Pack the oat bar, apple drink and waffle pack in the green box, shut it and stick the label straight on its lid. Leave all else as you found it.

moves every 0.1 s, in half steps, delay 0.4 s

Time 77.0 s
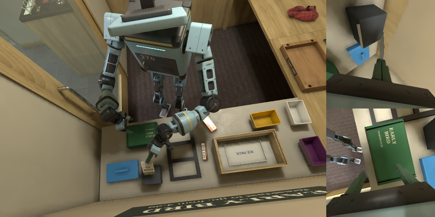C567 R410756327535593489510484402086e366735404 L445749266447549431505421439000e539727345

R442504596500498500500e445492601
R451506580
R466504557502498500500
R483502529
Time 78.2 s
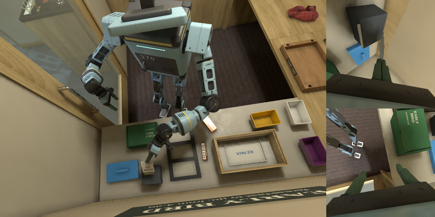C567 R387752363536591482512476404086e343732440 L445749267447549431505421439000e539728346

L457496622487498498500e472544538
L459498621487498498500e467542541
L460502615488498500500e461542544
L471520585490498500500e471534540
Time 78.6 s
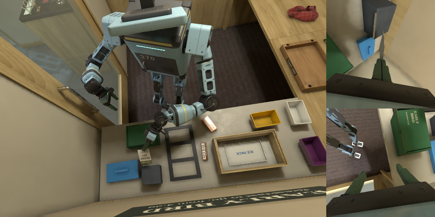C567 R387752363536591482512476404086e343732440 L437748290448544427505416446000e537739354

L484536548
L493534519
L497528507500500500500
L500514500
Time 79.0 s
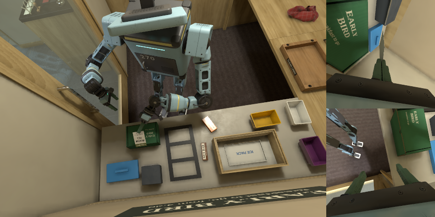C567 R387752363536591482512476404086e343732440 L428748315450538422506412453000e530748363

L500506500
hold
hold
L508516501
